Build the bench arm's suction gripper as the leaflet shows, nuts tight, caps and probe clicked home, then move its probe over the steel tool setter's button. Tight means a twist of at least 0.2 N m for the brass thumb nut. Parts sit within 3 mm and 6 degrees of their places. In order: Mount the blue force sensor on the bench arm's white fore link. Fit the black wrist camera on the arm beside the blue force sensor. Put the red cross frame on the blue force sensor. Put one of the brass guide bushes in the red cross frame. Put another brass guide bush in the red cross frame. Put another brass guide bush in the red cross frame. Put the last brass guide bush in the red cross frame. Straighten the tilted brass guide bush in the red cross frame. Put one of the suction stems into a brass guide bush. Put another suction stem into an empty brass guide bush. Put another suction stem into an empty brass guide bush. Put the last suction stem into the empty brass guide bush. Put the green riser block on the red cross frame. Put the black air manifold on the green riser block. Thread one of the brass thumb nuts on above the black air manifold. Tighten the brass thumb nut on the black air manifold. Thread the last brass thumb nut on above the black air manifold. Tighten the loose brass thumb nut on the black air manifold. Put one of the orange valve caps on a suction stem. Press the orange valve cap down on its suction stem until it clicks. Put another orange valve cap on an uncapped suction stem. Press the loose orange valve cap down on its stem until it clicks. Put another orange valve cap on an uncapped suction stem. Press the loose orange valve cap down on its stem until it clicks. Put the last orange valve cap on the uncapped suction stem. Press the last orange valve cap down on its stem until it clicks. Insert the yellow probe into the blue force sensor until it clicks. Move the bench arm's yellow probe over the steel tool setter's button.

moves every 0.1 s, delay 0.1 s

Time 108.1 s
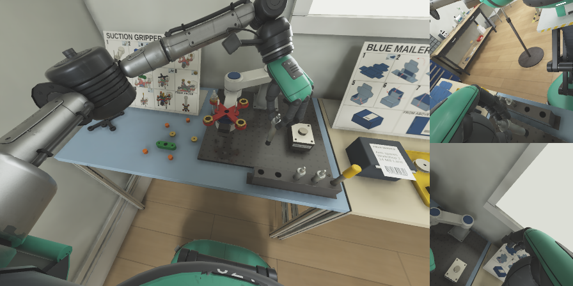C553 R572496321500600500519500598096t515488623i521606624m504606625r487607622l472604602e610510258 L535569323501600500435501576014t515470625i525442626m506441625r490459557l478458551e448538311 E511545

L481474543500488501500t502489497i498507497r500499499
L481474542501488500500i498508497m500504498
L482476540501488500500t503488497m500505498
L483481537501489501500t503487496
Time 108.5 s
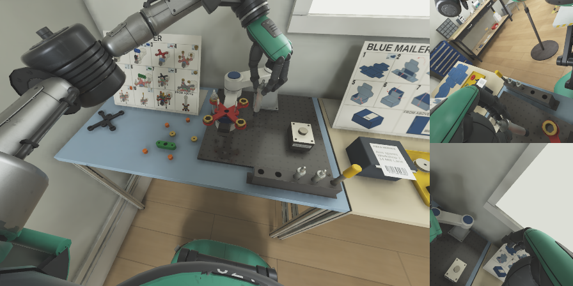C553 R572496321500600500519500598096t515488623i521606624m504606625r487607622l472604602e610510258 L526556343501600500421501561013t515470624i524442626m507441625r490458556l478458551e447529311 E511545

L486488531500491501500
L491499521501494500500m499505498
L496508511501497500500i498509497
L498508504
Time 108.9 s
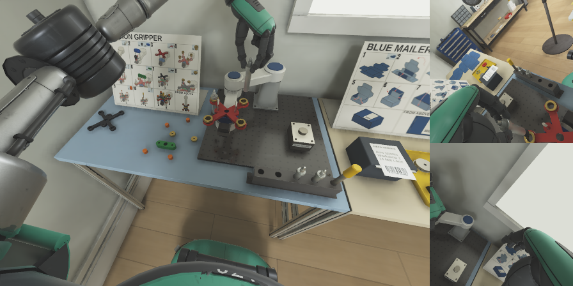C553 R572496321500600500519500598096t515488623i521606624m504606625r487607622l472604602e610510258 L521553354501600500415501552013t515469624i525442626m506441625r490457556l478458551e449527311 E511545

hold
hold
hold
L500504498501500499500e493500500
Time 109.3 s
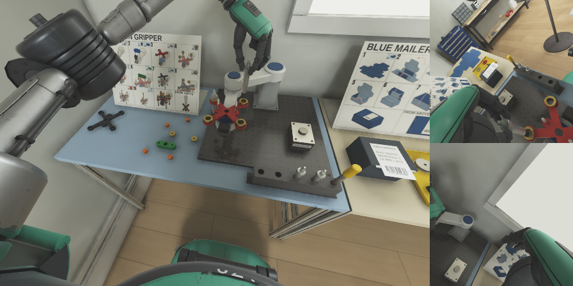C553 R572496321500600500519500598096t515488623i521606624m504606625r487607622l472604602e610510258 L521555355501600500414501552013t515469624i525442626m506441625r490457556l478458551e448527311 E511545

L500508497502500498500
L500508498501500498500
L500508499
L500508499
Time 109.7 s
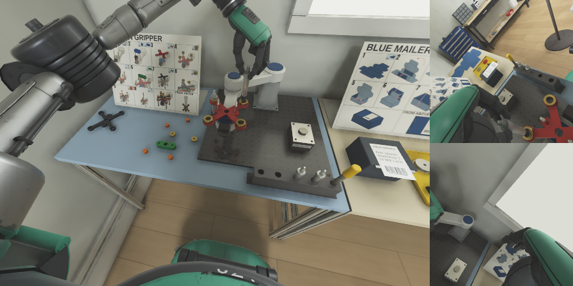C553 R572496321500600500519500598096t515488623i521606624m504606625r487607622l472604602e610510258 L521558355503600501414502552013t515469624i525442626m506441625r490457556l478458551e445529311 E511545

L500510500
L500514500
L500518500
L500523500
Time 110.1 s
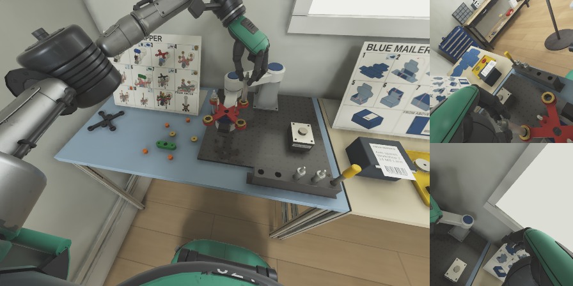C553 R572496321500600500519500598096t515488623i521606624m504606625r487607622l472604602e610510258 L521564355503600501414502552013t515469624i525442626m506441625r490457556l478458551e444533311 E511545

L500526500t501488497m500504498
L500526499
L500523499
L500517500
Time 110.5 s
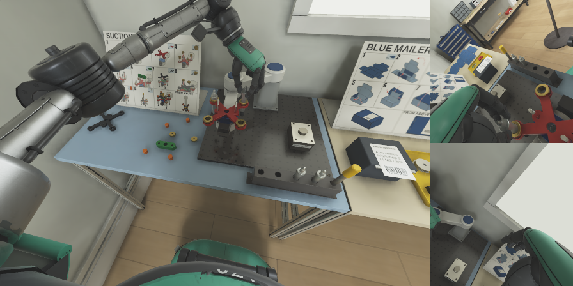C553 R572496321500600500519500598096t515488623i521606624m504606625r487607622l472604602e610510258 L521575355503600501414502551013t515470624i525442626m506441625r490457556l478458551e443538311 E511545

L500511500
L500506499
L500502499
hold
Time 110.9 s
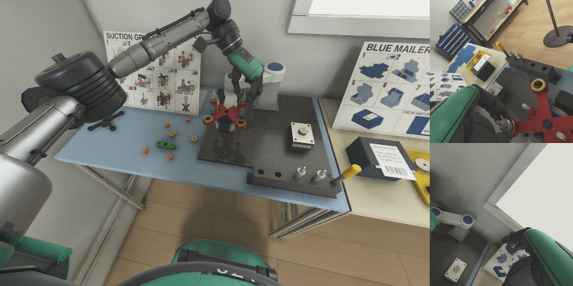C553 R572496321500600500519500598096t515488623i521606624m504606625r487607622l472604602e610510258 L521578355503600501414502552013t515470624i525442626m506441625r490457556l478458551e443540311 E511545

hold
L500500500t501493498i499504498m500502499
Lt500499500i500501500m500501500
L500499500t500501500i500499500m500499500
L500497500t500502500i500498500m500498500e499495501
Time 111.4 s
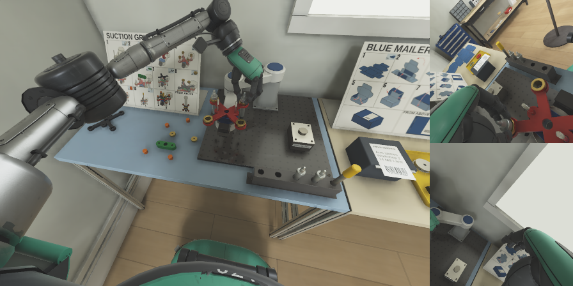C553 R572496321500600500519500598096t515488623i521606624m504606625r487607622l472604602e610510258 L521579355503600501414502552015t514471625i525441626m506441625r490457556l478458551e443540311 E511545

L500489500t500502500i500498500m500497500
L500481498t500502500i500497500m500497500
L505472492500502500500t500507500i499489500m500491500r500500503l500501503
L510470484500505500500t501512500i499485499m500487500r500501504
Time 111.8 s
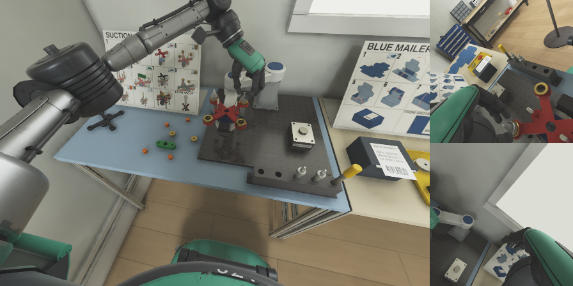C553 R572495321500600500519500598096t515488623i521606624m504606625r487607622l472604602e610510258 L522571353503600501415502552023t514474625i525436626m506436625r490458556l478459551e443536311 E511545

L519483472500508500500t501509500m500488500r500502507l501502506
L525501462500510501500l501501503
L527514458500512501500t500501500r500500504e508507499
L527518457499512501500r500500502l500500502e512507499
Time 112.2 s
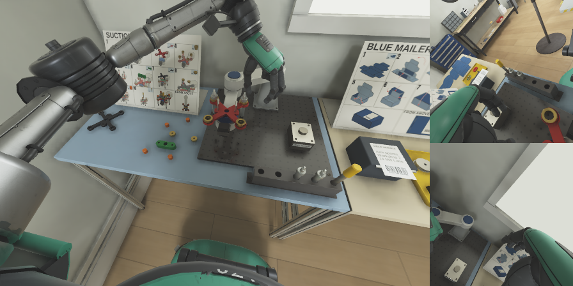C553 R572496321500600500519500598096t515488623i521606624m504606625r487607622l472604602e610510258 L531569339502600502423501564044t515483625i524424625m506424625r490459563l479460556e446536311 E511545

L527519458499512500500r500500502e515509499
L527518458500512500500e517510498
L527519458500512500500r500500502l500500502e520509498
L528518458500511500500
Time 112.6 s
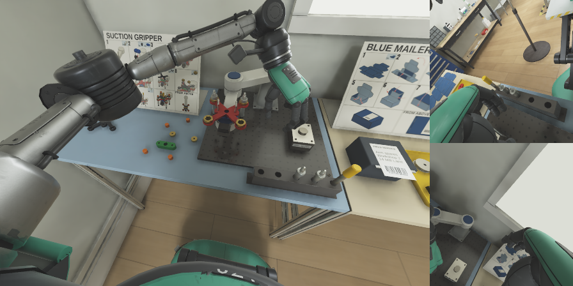C553 R572496321500600500519500598096t515488623i521606624m504606625r487607622l472604602e610510258 L543578322502600501435500576044t515483625i524424625m506424625r490459565l478461558e453540310 E511545

L526519459499511501500
L525518462499511500500
L521518468500509500500
L516519474500507500500
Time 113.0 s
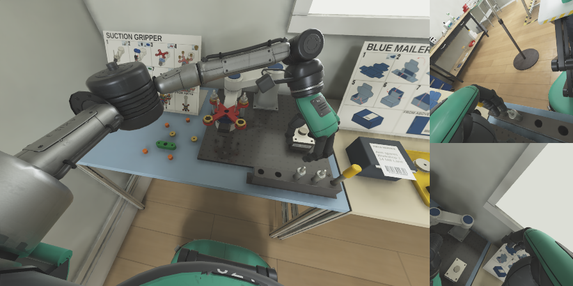C553 R572496321500600500519500598096t515488623i521606624m504606625r487607622l472604602e610510258 L552585307501600500447500585044t515483625i524424625m506424625r490459566l478461559e461543309 E511545

L510518484500504500500
L505517493500502500500
L501511498
L500504499
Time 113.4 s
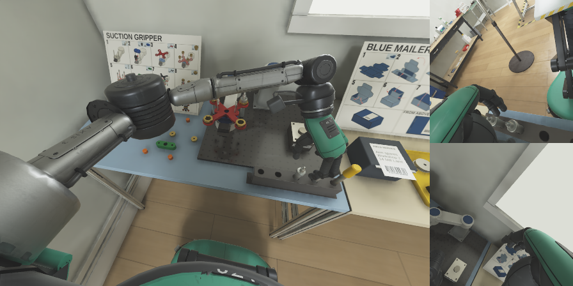C553 R572496321500600500519500598096t515488623i521606624m504606625r487607622l472604602e610510258 L556592301500600500452500587044t515483625i524424625m506424625r490459566l478461559e467547306 E511545

hold
hold
L500504500t500494500i500505500m500505500
L500509499499500499500
L500512499t500494500m500505500
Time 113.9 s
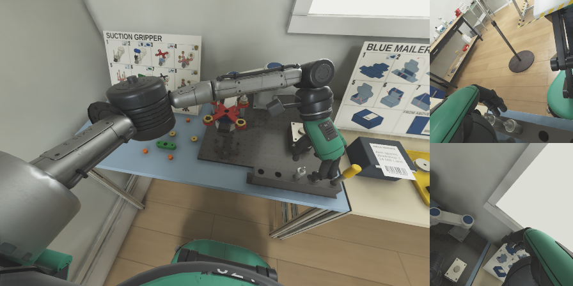C553 R572496321500600500519500598096t515488623i521606624m504606625r487607622l472604602e610510258 L556595301501600500452501587036t515479625i524428625m506428625r490459566l478461559e467549306 E511545

L500511500t500495500i500504500m500505500e500502500
L500509500t500495500i500504500m500505500
L500505500t500495500i500504500m500505500
L500502500t500495500i500504500m500505500
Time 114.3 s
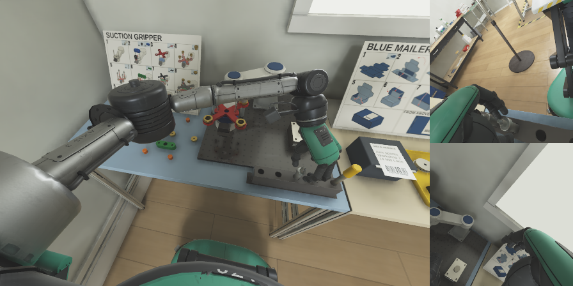C553 R572496321500600500519500598096t515488623i521606624m504606625r487607622l472604602e610510258 L556598301501600499451501587025t515473625i524432625m506433625r490459566l478461559e466549306 E511545

Lt500495500i500504500m500505500
Lt500495500i500504500m500505500
Lt500495500i500504500m500505500
Li500504500m500505500
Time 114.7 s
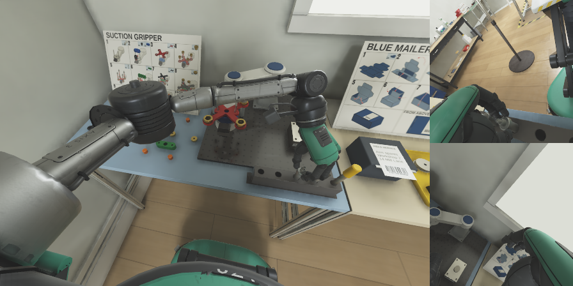C553 R572496321500600500519500598096t515488623i521606624m504606625r487607622l472604602e610510258 L556598301501600499451501587015t515468625i524437625m506439626r490459566l478461559e467550306 E511545

Lt500497499i499500500m500501499
Lt500493497i499502499m500502498r500500499l501500499
Lt501488496i499503499m500503498r500500497l501500498
Lt501487496i499506498m500505498l501500497
Lt500489497r500500497
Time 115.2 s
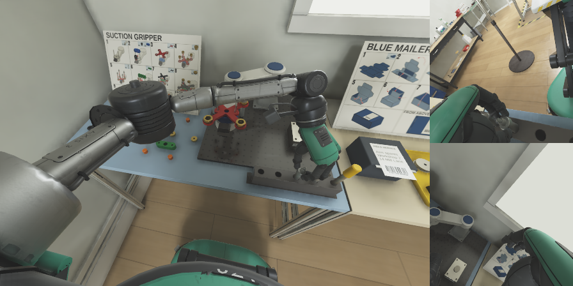C553 R572496321500600500519500598096t515488623i521606624m504606625r487607622l472604602e610510258 L556598301501600499451501587014t516467624i524436625m506439625r490459565l479460558e467550306 E511545

L500498500m500506498r500500497l500500498
L500490499l500500498
L500479499r500500497l500500498
L500465500
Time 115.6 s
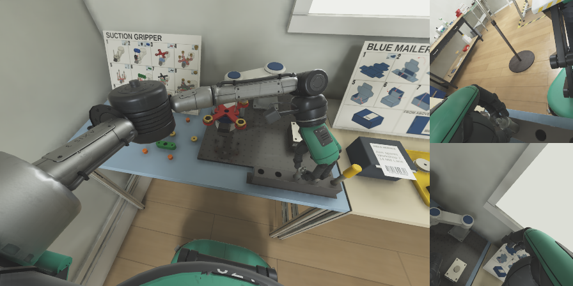C553 R572496321500600500519500598096t515488623i521606624m504606625r487607622l472604602e610510258 L556596301501600499452501587013t515467624i524437625m506440625r490459561l479460555e466548306 E511545

L499455501r500500497l500499498
L496450502e498475504
L492449504500499501500r499499497l500499498e495474504
L484450509500497501500e487477505
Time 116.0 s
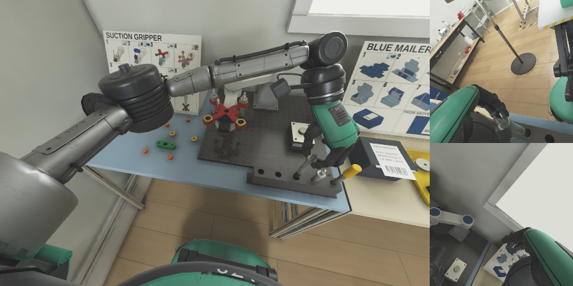C553 R572496321500600500519500598096t515488623i521606624m504606625r487607622l472604602e610510258 L555577302501600500451501587013t515467624i524437625m506440625r491459558l479459553e465539308 E511545

L475455513500496500500e479481507
L467462518500495500500r500499499l500499499e470485507
L461470522500494500500e466490506
L457478524499493501500e461494503
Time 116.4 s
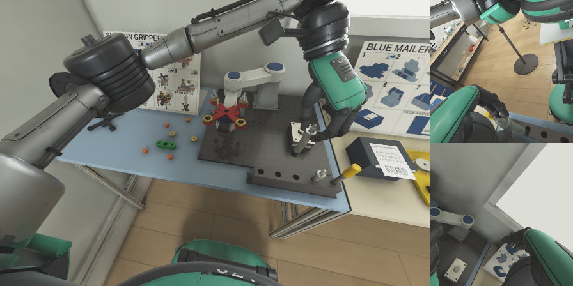C553 R572496321500600500519500598096t515488623i521606624m504606625r487607622l472604602e610510258 L544559308502600500446501584013t515467624i524437625m506440625r490458557l478459551e454532311 E511545

L454483525499493501500e460497501
L454488525500493501500e461498499
L453493526500493501500e460500497
L453494527500493500500e461500495
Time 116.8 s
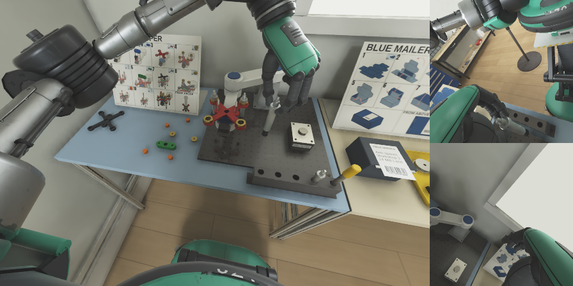C553 R572496321500600500519500598096t515488623i521606624m504606625r487607622l472604602e610510258 L525553318501600500437501578013t515467624i524437625m506440625r490458556l478458551e437532311 E511545

L453494527500493500500
L454495526500493501500
L456497524500493501500
L461499521500493501500
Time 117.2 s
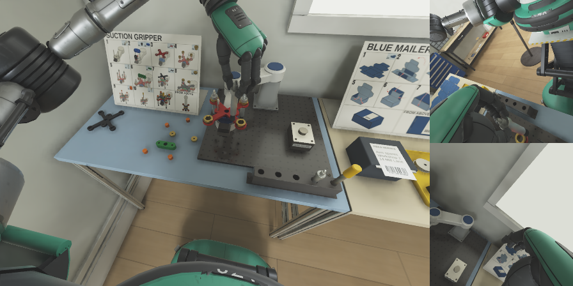C553 R572496321500600500519500598096t515488623i521606624m504606625r487607622l472604602e610510258 L505551329501600500429501571013t515467624i524437625m506440625r490458556l478458551e423532308 E511545

L468503518500495501500e481500493
L479509511500497501500e487501495
L490513505e491504496
L497510502
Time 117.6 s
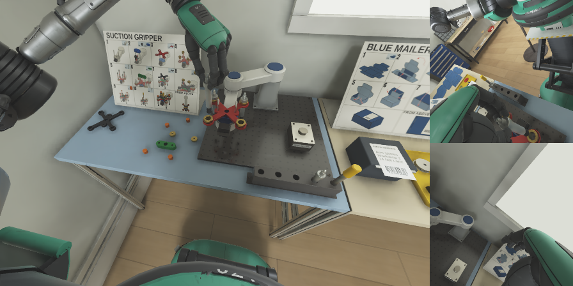C553 R572496321500600500519500598096t515488623i521606624m504606625r487607622l472604602e610510258 L493553336501600500425500566013t515467624i524437625m506440625r490458556l478458551e417533305 E511545

L499504500500500500500
hold
hold
L501502501499500499500
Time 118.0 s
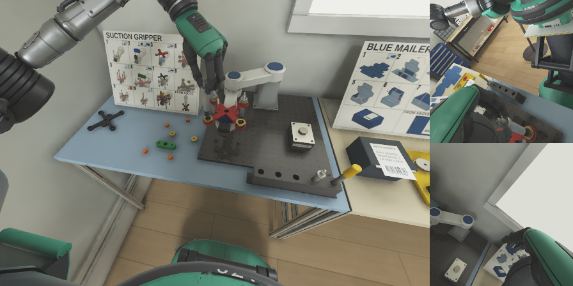C553 R572496321500600500519500598096t515488623i521606624m504606625r487607622l472604602e610510258 L492555336501600500425500566013t515467624i524437625m506440625r490458556l478458551e416534305 E511545

L501505501498500498500
L501508501
L500508500
L500509499
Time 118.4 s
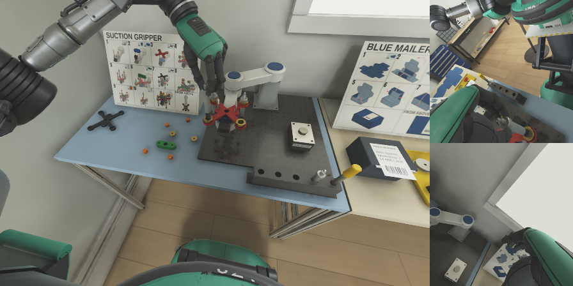C553 R572496321500600500519500598096t515488623i521606624m504606625r487607622l472604602e610510258 L493558336503600498425503566013t515467624i524437625m506440625r490458556l478458551e416535305 E511545

L500510499
L500514500
L500518500
L500523500
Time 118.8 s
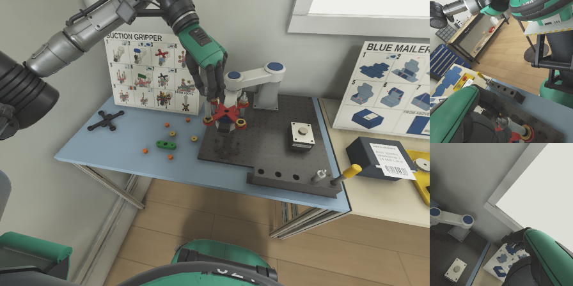C553 R572496321500600500519500598096t515488623i521606624m504606625r487607622l472604602e610510258 L493563336502600498425503566013t515467624i524437625m506440625r490458556l478458551e415538305 E511545

L500525500
L500525500
L500523500e497506497
L500518499
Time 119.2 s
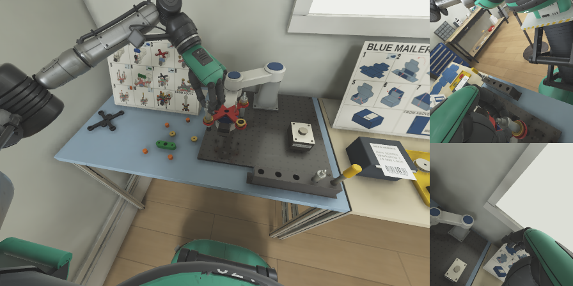C553 R572496321500600500519500598096t515488623i521606624m504606625r487607622l472604602e610510258 L493573336502600498425503566013t515467624i524437625m506440625r490458556l478458551e414542303 E511545

L500512499
hold
hold
L500499500
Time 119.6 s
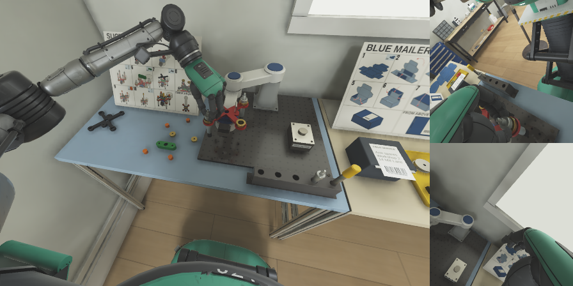C553 R572496321500600500519500598096t515488623i521606624m504606625r487607622l472604602e610510258 L493578336502600498425503566013t515467624i524437625m506440625r490458556l478458551e414544303 E511545

hold
L500500500t500492498i500504499m500504498r500499499
Lt500497499i500501499m500501499r500499500
Lt500501500i500499500m500499500r500501500
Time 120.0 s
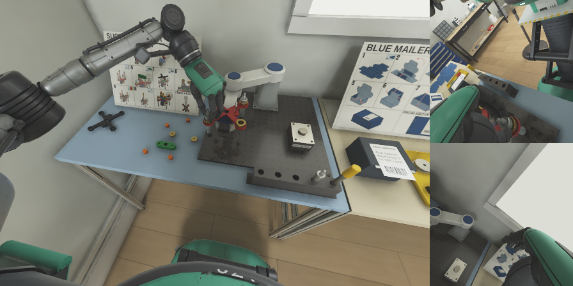C553 R572496321500600500519500598096t515488623i521606624m504606625r487607622l472604602e610510258 L493578337502600499425503566014t515467624i524437625m506440625r490458556l478458551e414544303 E511545

Lt500501500i500498500m500499500r500501500
L500497500t500502500i500498500m500498500
L500488500t500502500i500498500m500497500
L502479499500499500500t500506500i500495500m500493500r500500502l500501501
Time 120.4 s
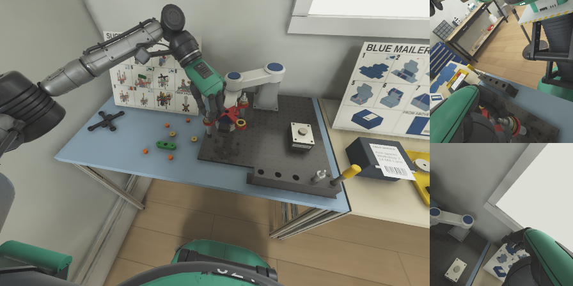C553 R572496321500600500519500598096t515488623i521606624m504606625r487607622l472604602e610510258 L493578337502600499425503566018t515469624i524435625m506438625r490458556l478458551e414543303 E511545

L511471494500494500500t500511500i500489500m500488500r500501504l500500503
L522469488500488500500t500512500i500489500m500488500l500501504
L535483482500482501500i500494500m500492500r500501506l501503504e502491502
L544500477500476501500l501502504e503496502
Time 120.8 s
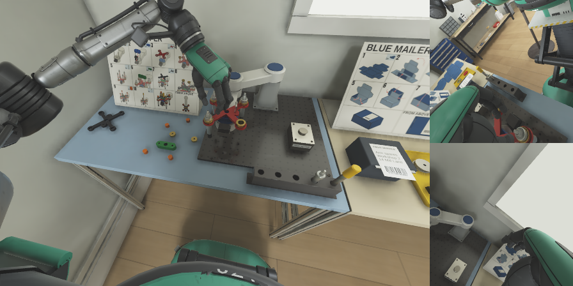C553 R572496321500600500519500598096t515488623i521606624m504606625r487607622l472604602e610510258 L499566333502600499417503556040t515480625i524424625m506425625r490459560l478459554e415539304 E511545

L549512475500474500500r500500504l501501504e506501503
L549515474500473500500r500500502e509501504
L549516474500473500500r500500502e515499506
L549515474500474499500l500500501e521497508
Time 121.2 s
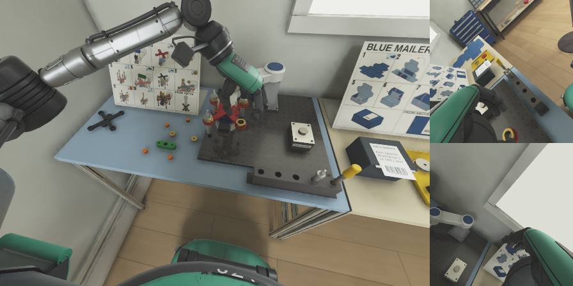C553 R572496321500600500519500598096t515488623i521606624m504606625r487607622l472604602e610510258 L519571323501600499402501522044t515483624i524424625m506424625r490460565l479461559e420538306 E511545

L550516474501474499500
L550517474501473500500
L550516474501473500500
L549516474501474499500
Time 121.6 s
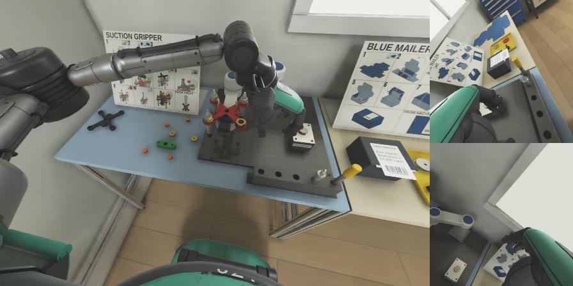C553 R572495321500600500519500598096t515488623i521606624m504606625r487607622l472604602e610510258 L540577312500600499401500483044t515483624i524424625m506424625r490460566l479461559e435536310 E511545

L548516475501474499500
L546517476501475500500
L541518479501478500500e555503494
L534518483501482500500
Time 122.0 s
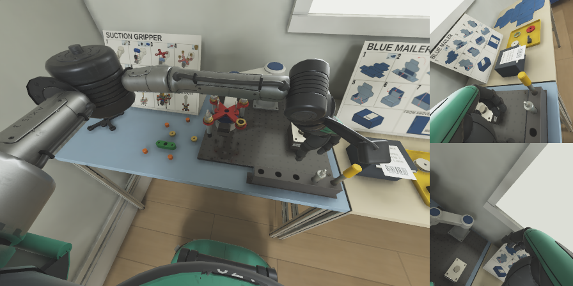C553 R572495321500600500519500598096t515488623i521606624m504606625r487607622l472604602e610510258 L560584302500600499414500450044t515483624i524424625m506424625r490460566l479461559e458538310 E511545

L521519490501488500500
L510519494501494500500
L503512498
hold
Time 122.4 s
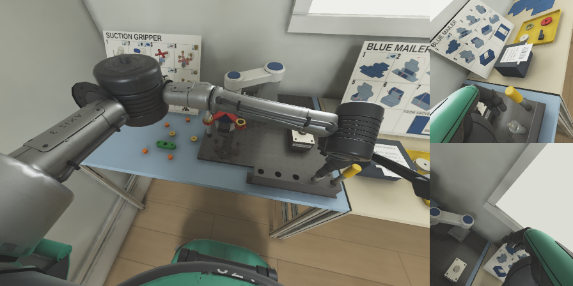C553 R572496321500600500519500598096t515488623i521606624m504606625r487607622l472604602e610510258 L568592298500600500422500437044t515483624i524424625m506424625r490460566l479461559e467541308 E511545

hold
hold
L500504500t500497500i500502500m500503500
L500509500500499499500t500495500i500504500m500505500
L499512500t500495500i500504500m500505500
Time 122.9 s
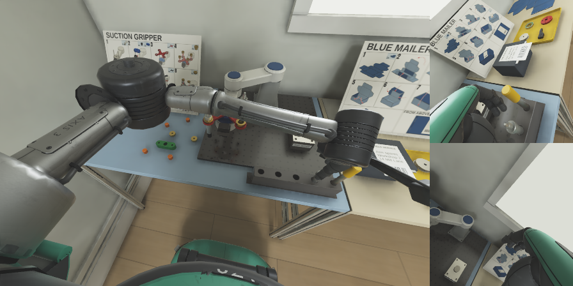C553 R572496321500600500519500598096t515488623i521606624m504606625r487607622l472604602e610510258 L568593298500600501422501437042t515481624i524425625m506425625r490460566l479461559e466542307 E511545

L499512500t500495500i500504500m500505500
L500509500t500496500i500504500m500505500
L500505500t500496500i500504500m500505500
L500502500t500496500i500504500m500505500
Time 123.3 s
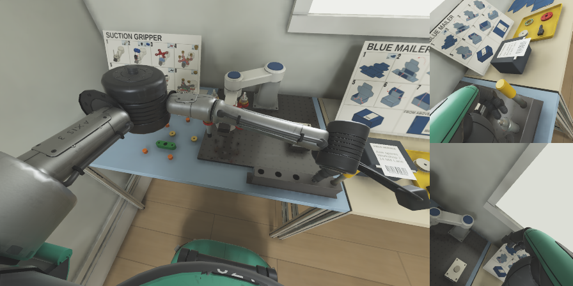C553 R572496321500600500519500598096t515488623i521606624m504606625r487607622l472604602e610510258 L568598298501600500423501437030t515476625i524430625m506432625r490460566l479461559e466544307 E511545

Lt500495500i500504500m500505500
Lt500495500i500504500m500505500
Lt500495500i500504500m500505500
Lt500495500i500504500m500505500
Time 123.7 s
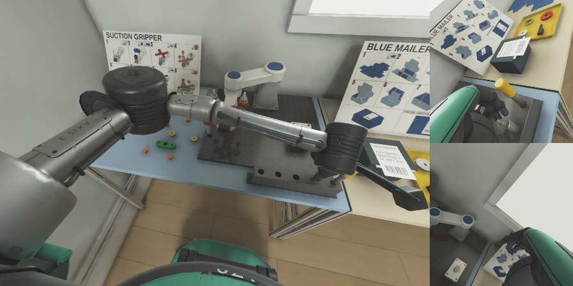C553 R572496321500600500519500598096t515488623i521606624m504606625r487607622l472604602e610510258 L568598299501600501423501437019t515470625i524435625m506438625r490460566l479461559e466544307 E511545

Lt500495500i500504500m500505500
Lt500500499i500504500m500500499
Lt500496499i499501500m500502499
Lt500491497i499502499m500503498r500500498l500500499
